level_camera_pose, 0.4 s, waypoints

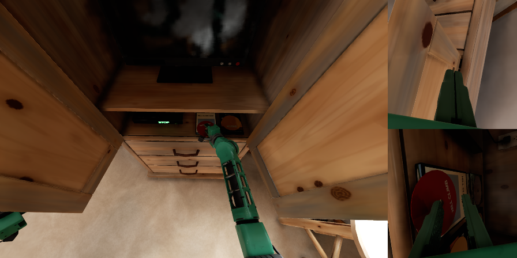R 73 632 438, -30 47 83, -16 -88 44, 30. L -557 566 76, 48 50 72, -83 0 56, 0. Base. Head 12 56. Camera 1502, 0 83 56, 100 0 0
R518658359470547583484412544030 L361641269548550572417500556000 B500500500 E500500

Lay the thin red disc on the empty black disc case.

R518659360470547583484412544030
